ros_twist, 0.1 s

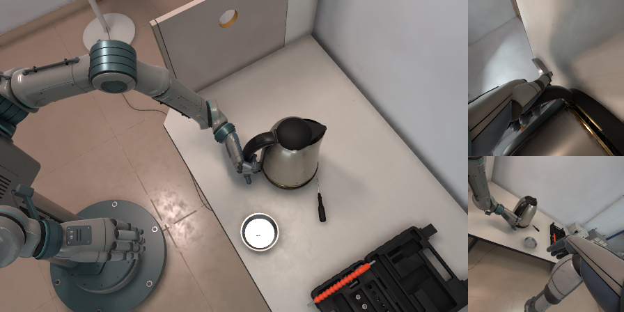R 433 0 329, 0 0 -100, 89 46 0, 93, tips 15 -10 122, 21 103 119, 4 105 123, -13 105 119, -28 101 98. L 659 342 77, 97 14 -18, -12 98 16, 0, tips 67 -95 78, 21 -34 70, 5 -28 61, -11 -27 60, -28 -39 71. Camera 757 -51 1079, -18 36 -92, 95 32 -6

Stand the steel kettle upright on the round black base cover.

right_twist: {linear: {x: 0.000, y: 0.000, z: 0.000}, angular: {x: 0.00, y: 0.00, z: 0.00}}
right_gripper: {position: 0.093}
right_thumb: {thumb_x: 0.000, thumb_y: 0.000, thumb_z: 0.000}
right_index: {index_x: 0.000, index_y: 0.000, index_z: 0.000}
right_middle: {middle_x: 0.000, middle_y: 0.000, middle_z: 0.000}
right_ring: {ring_x: 0.000, ring_y: 0.000, ring_z: 0.000}
right_little: {little_x: 0.000, little_y: 0.000, little_z: 0.000}
left_twist: {linear: {x: 0.005, y: 0.007, z: -0.013}, angular: {x: 0.00, y: 0.00, z: 0.00}}
left_gripper: {position: 0.000}
left_thumb: {thumb_x: 0.000, thumb_y: 0.000, thumb_z: 0.000}
left_index: {index_x: 0.000, index_y: 0.000, index_z: 0.000}
left_middle: {middle_x: 0.000, middle_y: 0.000, middle_z: 0.000}
left_ring: {ring_x: 0.000, ring_y: 0.000, ring_z: 0.000}
left_little: {little_x: 0.000, little_y: 0.000, little_z: 0.000}
